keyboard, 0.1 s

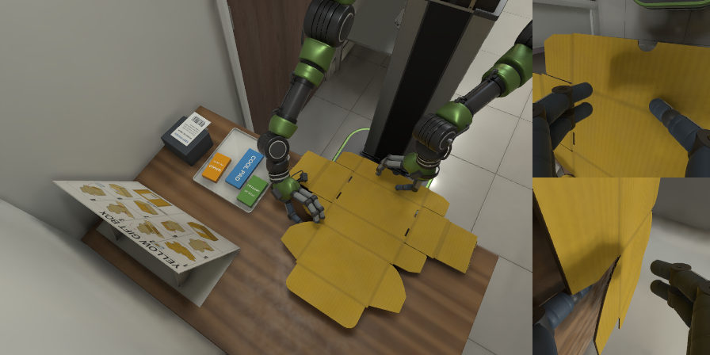R 42 926 342, 57 28 -77, 46 -89 2, 60, tips 0 -39 145, 12 38 146, -12 38 146. L 289 953 480, -46 87 16, 69 46 -55, 59, tips 0 38 145, 12 -38 146, -12 -38 146. Base. Camera 979, -8 88 46, 100 9 0

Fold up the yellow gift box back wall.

R> d7 s6 L> r3 z4
